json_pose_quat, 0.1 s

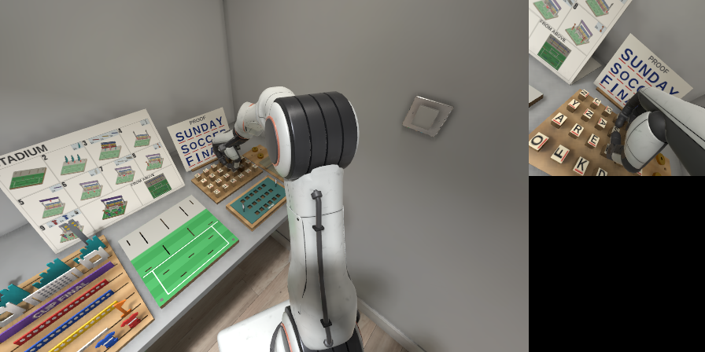R 702 -2 27, 0 0 -100, 92 40 0, 1, tips 25 50 155, 25 83 157, 9 61 100, -14 57 89, -30 56 80. Camera 17 125 637, 66 -27 -70, -38 -92 0
{"arm": {"position": [0.702, -0.002, 0.027], "rotation": [0.002, -0.549, -0.836, 0.001], "gripper": 0.001, "thumb": [0.025, 0.050, 0.155], "index": [0.025, 0.083, 0.157], "middle": [0.009, 0.061, 0.100], "ring": [-0.014, 0.057, 0.089], "little": [-0.030, 0.056, 0.080]}}

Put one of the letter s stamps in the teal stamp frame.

{"arm": {"position": [0.701, -0.002, 0.038], "gripper": 0.000, "thumb": [0.025, 0.055, 0.152], "index": [0.026, 0.077, 0.154], "middle": [0.009, 0.061, 0.096], "ring": [-0.014, 0.058, 0.085], "little": [-0.029, 0.057, 0.077]}}
